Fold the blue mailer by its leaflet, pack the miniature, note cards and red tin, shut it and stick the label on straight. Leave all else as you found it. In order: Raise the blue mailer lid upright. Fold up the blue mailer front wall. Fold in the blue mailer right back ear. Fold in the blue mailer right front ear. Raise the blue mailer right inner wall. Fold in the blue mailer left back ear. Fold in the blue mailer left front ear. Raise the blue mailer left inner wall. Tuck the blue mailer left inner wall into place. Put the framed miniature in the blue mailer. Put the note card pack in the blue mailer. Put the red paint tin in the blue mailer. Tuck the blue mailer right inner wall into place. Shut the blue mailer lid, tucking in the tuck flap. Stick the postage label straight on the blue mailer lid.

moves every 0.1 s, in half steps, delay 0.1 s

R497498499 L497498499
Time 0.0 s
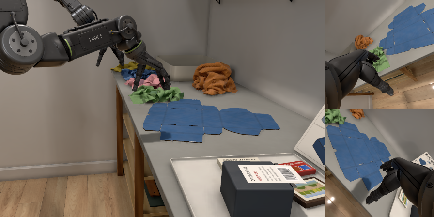C516 R491558503500600500590500543081t513490603i518589604m503590605r489590602l476588586e418524438 L448552578500600500410500457080t513510603i518411604m503410605r489410602l476412586e382480623

B504497494
B514490481
B527481464
R511506494 B536474450
B540471444
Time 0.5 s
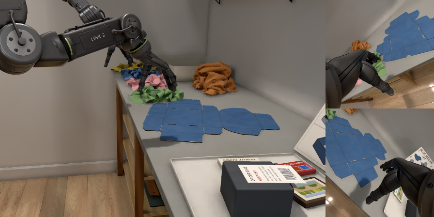C516 R501557488500600500594500534081t513490603i518589604m503590605r489590602l476588586e424524430 L466552567500600500406500466080t513510603i518411604m503410605r489410602l476412586e405480617

L509502495 B539472447
B532477457
B520486472
hold
hold
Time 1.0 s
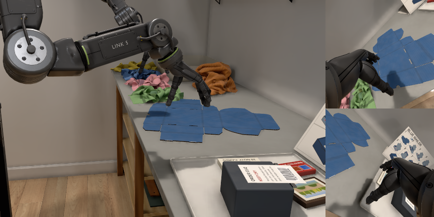C516 R516558464500600501598500521081t513490603i518589604m503590605r489590602l476588586e430524418 L492552547499600500402499479080t513510603i518411604m503410605r489410602l476412586e436479607

hold
hold
hold
hold
hold
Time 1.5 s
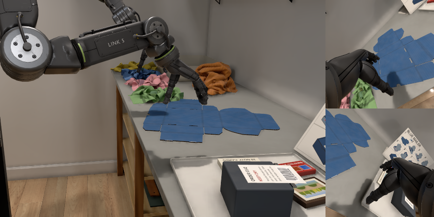C516 R516558465500600500598500521081t513490603i518589604m503590605r489590602l476588586e431524419 L491553549500600500402500479080t513510603i518411604m503410605r489410602l476412586e436480607

hold
hold
hold
hold
hold
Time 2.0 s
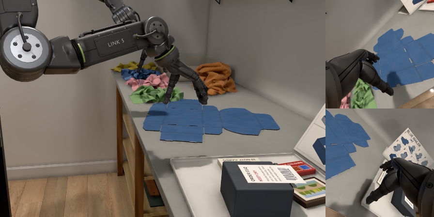C516 R515557466500600500598500521081t513490603i518589604m503590605r489590602l476588586e430524419 L491552549500600500402500479080t513510603i518411604m503410605r489410602l476412586e436480607

hold
hold
Re504508500 Le501504502
R497496499
Re508518498 L498498501e500510504
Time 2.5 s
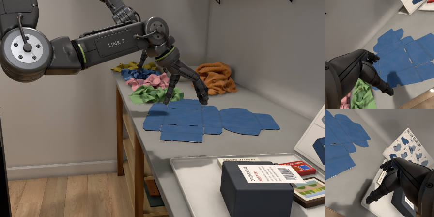C516 R515558465500600500598500521081t513490603i518589604m503590605r489590602l476588586e431525419 L491552549500600500402500479080t513510603i518411604m503410605r489410602l476412586e436480607

Re509522500 L500496500e501512506
Re511530499 Le499516507
Re512532498 Le501516506
Re514534497 Le501518506
Re517536498 Le499520507
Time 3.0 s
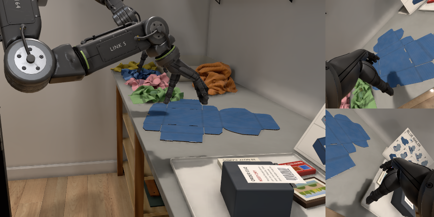C516 R515557465500600500598500521081t513490603i518589604m503590605r489590602l476588586e432531418 L491552549500600500402500479080t513510603i518411604m503410605r489410602l476412586e436483609

Re520538499 L497498499e499522507
Re527534488 Le499524507
R499496503e547510452 Le499524507
Re561484424 Le501524506
Re568466416 Le501524506
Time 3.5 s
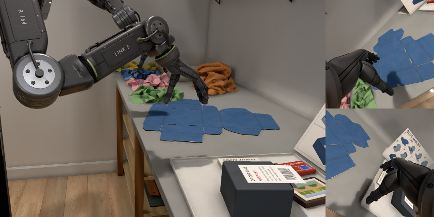C516 R515557466500600500598500521081t513490603i518589604m503590605r489590602l476588586e440535411 L491552549500600500402500479080t513510603i518411604m503410605r489410602l476412586e436489611

R498500496e564462425 Le501524506
Re558466439 Le500526504
Re551470452 Le500526504
Re545474462 Le500526504
R497498499e540476469 Le500524504
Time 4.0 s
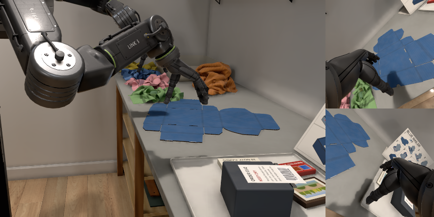C516 R515557466500600500598500521081t513490603i518589604m503590605r489590602l476588586e453528398 L491552549500600500402500479080t513510603i518411604m503410605r489410602l476412586e436494612

Re534482475 Le500524504
Re530486479 Le501520502
R497498499e525492484 Le501514502
Re523496488 Le503510501
R497500499e520500491 L498500501e503508501
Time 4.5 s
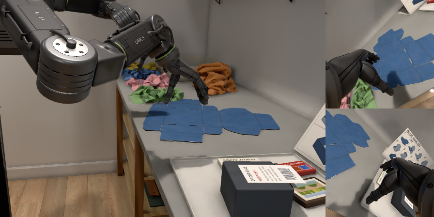C516 R515557465500600500598500521081t513490603i518589604m503590605r489590602l476588586e459525393 L491552549500600500402500479080t513510603i518411604m503410605r489410602l476412586e436498613

Re517500493 Le500506500
hold
Re508498498 L497500499e502504499
hold
Re504500500 Le502504499
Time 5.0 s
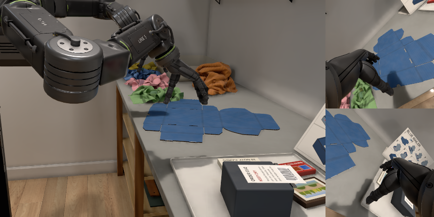C516 R515557465500600500598500521081t513490603i518589604m503590605r489590602l476588586e461525392 L491552549500600500402500479080t513510603i518411604m503410605r489410602l476412586e436499613

hold
hold
hold
R503516544501510502500e544478531 L524514537501506502500e484488513
R508534587501518506500e586448567 L548528572499512503500e465490523
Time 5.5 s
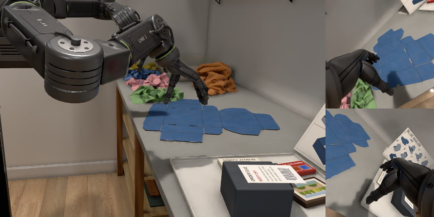C516 R515558467499600500598501520081t513490603i518589604m503590605r489590602l476588586e463524393 L492553550499600500402499480080t513510603i518411604m503410605r489410602l476412586e435499613

R512544616499524507500e609432600 L568538602499516503500
R514544622497526506500e603434619 L572540609497516504500
R512544619497526506500e589444636 L571540607499516503500
R512546614498526505500e572458643 L569540603499516503500e490522507
R516554601500524504500e552468631 L571538603499518503500
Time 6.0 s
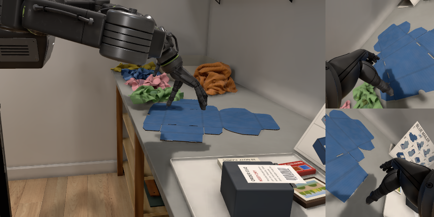C516 R519569494493600500600507500081t513490603i518589604m503590605r489590602l476588586e485511419 L508562572495600500400495492080t513510603i518411604m503410605r489410602l476412586e428500617

R522566583500520504500e536478621 L572538604501518502500
R534584550e521490593 L574538603501518502500
R543594520e509514563 L572542600501516502500
R534572500e502520529 L570548587501514502500
L567558570501512502500
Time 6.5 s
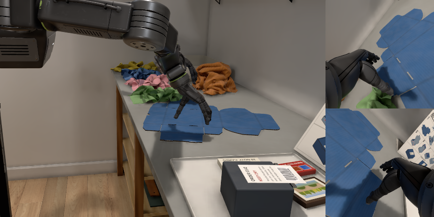C516 R526586505491600500599509491081t513490603i518589604m503590605r489590602l476588586e490510438 L524572595491600500401491506080t513510603i518411604m503410605r489410602l476412586e434505614

L561574542
R496500497502500499500 L550584516
L535570502
L519544497
L507518496
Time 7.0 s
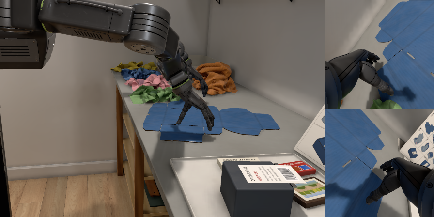C516 R527587505491600501599509491081t513490603i518589604m503590605r489590602l476588586e490511438 L535587601491600500401491509080t513510603i518411604m503410605r489410602l476412586e445516603

hold
hold
hold
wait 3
R496498497 L495496496
hold
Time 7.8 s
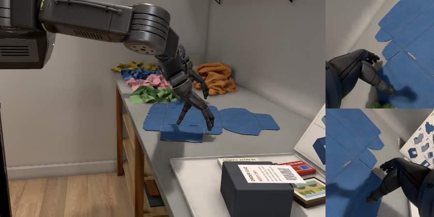C516 R527587505491600501599509491081t513490603i518589604m503590605r489590602l476588586e490511438 L535588600491600500401491509080t513510603i518411604m503410605r489410602l476412586e445517603

hold
hold
R498520501 L496518502
R496538502 L496538502
R493542504 L494542501
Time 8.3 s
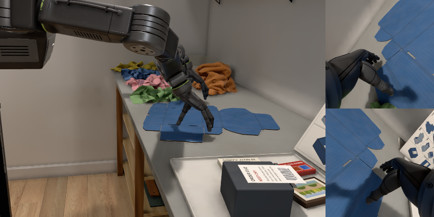C516 R526590505491600501599509491081t513490603i518589604m503590605r489590602l476588586e490513439 L535590601491600500401491509080t513510603i518411604m503410605r489410602l476412586e446519602

R493530504 L494530497
R487516509 L486514491
R485506506 L480506479
R494506476 L490504451
R505504438m501496501e496492450 L503504421e518488483
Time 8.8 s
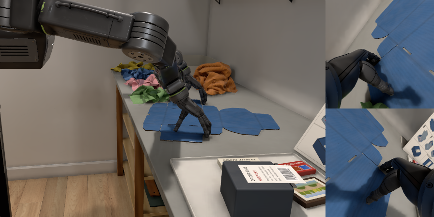C516 R525594506492600501599508491081t513490603i518589604m504593604r489590602l476588586e489515440 L533594598492600501401492508080t513510603i518411604m502408604r489410602l476412586e444520602

R516504407m500495501e491486428 L514502399m502503501e531488470
R520504394m499496501e487486421 L517502389e535492460
R520504394e482488421 L515502392m503503501e535496460
R513504402m498498502e480488425 L505504400499500503500m503502501
R491504428499494503500m498499501 L468504428499494503500i501500500m502502501
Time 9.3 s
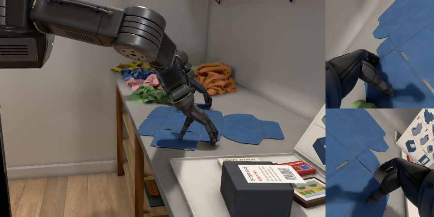C516 R528594485493600501599507492081t513490603i518589604m505588605r489590602l476588586e486512423 L536594576492600501401492508080t513510603i517411604m503411605r489410602l476412586e451517596

R469504455499488503500 L429504457499490503500
R454506477499484503500m497499501 L400504479499486503500
R449504485499484503500 L390504486499484503500
R447504486500484504500 L388504486499482503500m501504502
R449504486500482504500m499494502 L389504485500482504500i500502501m500504502
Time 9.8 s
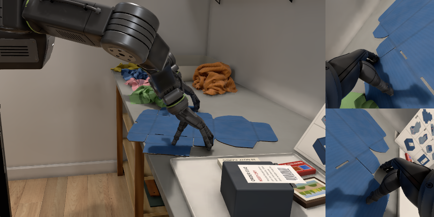C516 R520594478493600500600507503081t513490603i518589604m502593605r489590602l476588586e482511413 L518594570493600500400493497080t513510603i518410604m505409605r489410602l476412586e441515607

R451504485500482504500m500493502e487494475 L391504484500482504500e450502538
R450504488500482504500e488494477 L391504484498482505500m499505501e454502532
R450504488499482503500m501491502e489494479 L390504482498480505500i500502501e454504529
R451504490499482503500 L393504483498482505500e456512524
R458504493500484504500m501491501 L412504484500486504500m499505500e465510519
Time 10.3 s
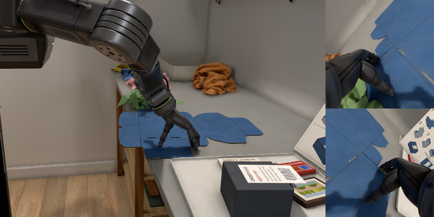C516 R510594476494600499598507517081t513490603i518589604m502592605r489590602l476588586e479510408 L495594566493600499402493483080t513510603i518411604m504410606r489410602l476412586e429516615

R468504495500488504500m501491501 L434504488499490503500e478508510
L462504493
Rm502493501
R495506498 L493504499500498504500
Li499501500
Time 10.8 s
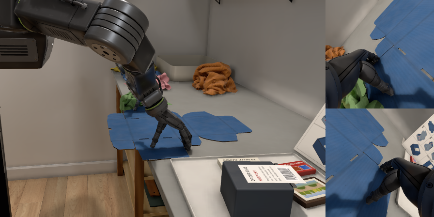C516 R507594475493600498597507522081t513490603i518589604m503589605r489590602l476588586e478510406 L487594565493600498403493478080t513510603i518411604m504411605r489410602l476412586e426517617

Rm501495501
L496504500499500503500m499503501
hold
R496498500 L497498499
R498478501m502495502 L500478500
R508456498499496503500 L499456489498504501500
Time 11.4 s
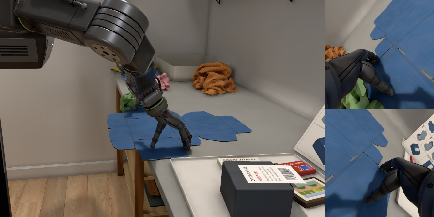C516 R507593475492600498597508522081t513489603i518589604m504586606r489590602l476588586e478510406 L486593565492600498403492478080t513511603i517412604m503412606r489410602l476412586e426517617

R534446491503478496500m500502500 L486442449499520498500i501500500m501500500
R557452483505460493500m499505499 L469442405499540494500i500499500m501498500e526484488
R574460478508448489500 L461446373500552491500m501497499e544490476
R580462475508444489500 L458448363500556491500e555490468
R580462475508444489500e486472483 L458450363500556491500
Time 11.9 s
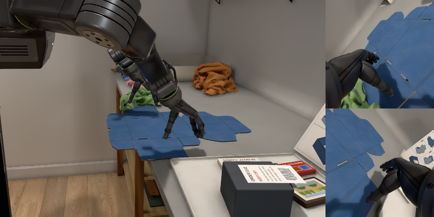C516 R519583472497600500587502549081t513489603i518589604m504589606r489590602l476588586e475501400 L481581545496600500400496506080t513511603i517411604m504411605r489410602l476412586e432513614

R578460476508446489500 L460454376500552491500
R574462478509450488500e501486502 L472468418499534494500
R569462481509456486500e501498502 L485484460
R550472487506468490500 L495496491498504501500
R528484494503480494500
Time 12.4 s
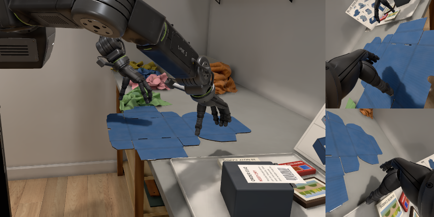C516 R535576468504600506564493577081t513489603i518589604m504589606r489590602l476588586e474499399 L476575528500600500404500529080t513511603i517411604m504410605r489410602l476412586e440513608

R511492499503490496500
R500498500501496497500
hold
R496498502
hold
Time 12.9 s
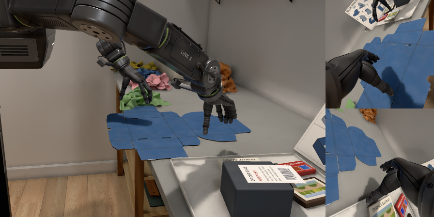C516 R537575467505600507560491579081t513489603i518589604m504589606r489590602l476588586e474500399 L476575528500600500404500530080t513511603i517411604m504410605r489410602l476412586e440513608

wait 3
R496500502 L496500502
hold
hold
R496498502 L498500501
hold
hold
R498498501 L501500502 B499500500
R504498503 L505500502 B497500500
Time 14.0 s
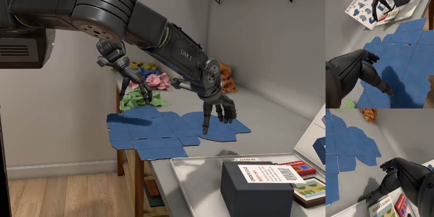C516 R537575468505600507560491579081t513489603i518589604m504589606r489590602l476588586e474500399 L476575528500600500404500530080t513511603i517411604m504410605r489410602l476412586e440513608

R511498503 L511498503 B494500500
R516498505 L516498505 B491500500
R522498506 L522498506 B488500500
R524498507 L526498506 B487500500
R529496507 L529498507 B486500500
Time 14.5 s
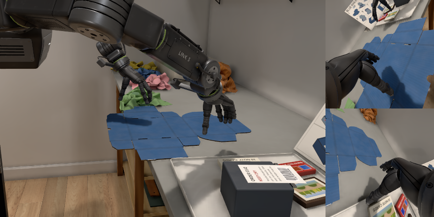C516 R537575468505600507560491579081t513489603i518589604m504589606r489590602l476588586e471501400 L476575528500600500404500530080t513511603i517411604m504410605r489410602l476412586e435512607

R529500507 L530500509 B486500500
R529498507 L529500507 B487500500
R524498507 L523498506 B489500500
R521498505 L521498505 B491500500
R514500504 L514498504 B494500500
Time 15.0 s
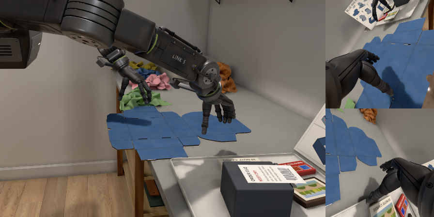C516 R536575468505600507560491579081t513489603i518589604m504589606r489590602l476588586e467504403 L476575528500600500404500530080t513511603i517411604m504410605r489410602l476412586e430511605

hold
L501500502
hold
hold
hold
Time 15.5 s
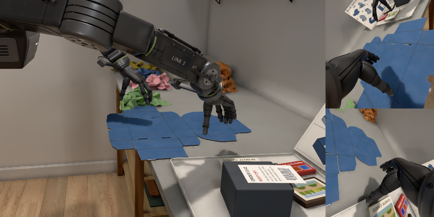C516 R537575468505600507560491579081t513489603i518589604m504589606r489590602l476588586e467505404 L476575529500600500404500530080t513511603i517411604m504410605r489410602l476412586e429511605

R465488532498490501500 L479482545500492500500
R433478566498482501500 L463464592500484500500
R411470591496476502500 L450452627500476500500
R403468598496474502500e511460521 L447450633500476500500e367462574
R405470597496472502500e517462532 L447450633500476500500e358464561
